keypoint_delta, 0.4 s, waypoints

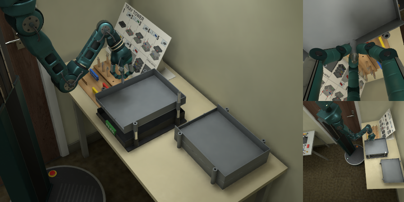R -131 1127 1370, -2 100 10, -89 -6 44, 9, tips 0 -13 152, 13 7 152, -10 6 152. Base. Camera 1363, 0 68 73, 100 0 0

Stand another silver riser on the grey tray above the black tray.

R540502370493500490509503483t500512494i484490490m517491489 B500500500
